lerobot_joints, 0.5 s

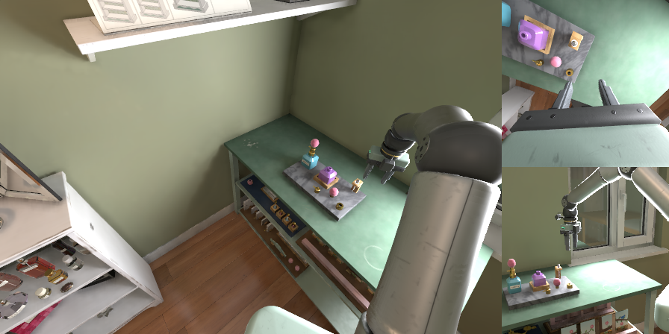R joints 0 41 -5 80 4 60 -6, 645 -35 219, -1 0 -100, 0 -100 0, 50. Torso joints 542. Base. Camera 7 182 795, 64 27 -72, 39 -92 0
{"j1.pos": 0.2, "j2.pos": 41.2, "j3.pos": -4.8, "j4.pos": 79.5, "j5.pos": 3.6, "j6.pos": 59.8, "j7.pos": -5.7, "grip.pos": 45, "t1.pos": 542.0, "forward.pos": 0.0, "left.pos": 0.0, "turn_left.pos": 0.0}

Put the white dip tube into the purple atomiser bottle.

{"j1.pos": -0.7, "j2.pos": 55.3, "j3.pos": -4.3, "j4.pos": 60.8, "j5.pos": 4.0, "j6.pos": 64.0, "j7.pos": -3.5, "grip.pos": 45, "t1.pos": 542.1, "forward.pos": 0.0, "left.pos": 0.0, "turn_left.pos": 0.0}
